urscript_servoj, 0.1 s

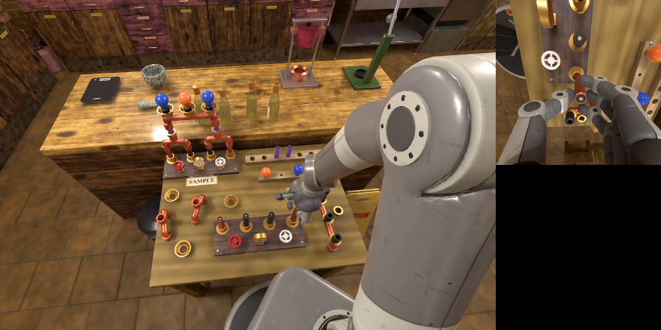R joints -42 22 -8 136 6 21 -20, 381 217 170, 6 5 -100, 79 61 7, 18, tips 0 -18 176, 30 10 176, 0 24 179, -30 10 176. Torso joints 845. Base. Head 32 55. Camera 1 195 923, 48 30 -82, 53 -85 0
servoj([-0.7275, 0.3874, -0.1474, 2.3690, 0.1017, 0.3719, -0.3445])
rq_move(225)
set_thumb([0.000, -0.018, 0.176])
set_index([0.030, 0.010, 0.176])
set_middle([0.000, 0.024, 0.179])
set_ring([-0.030, 0.010, 0.176])
set_torso([0.845])
set_base([0.000, 0.000, 0.0000])
set_head([0.5629, 0.9650])

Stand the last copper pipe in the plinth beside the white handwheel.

servoj([-0.7569, 0.4121, -0.1776, 2.3504, 0.1311, 0.3960, -0.3805])
rq_move(250)
set_thumb([0.000, -0.009, 0.172])
set_index([0.030, 0.010, 0.175])
set_middle([0.000, 0.008, 0.174])
set_ring([-0.030, 0.010, 0.175])
set_torso([0.844])
set_base([0.000, 0.000, 0.0005])
set_head([0.5611, 0.9649])
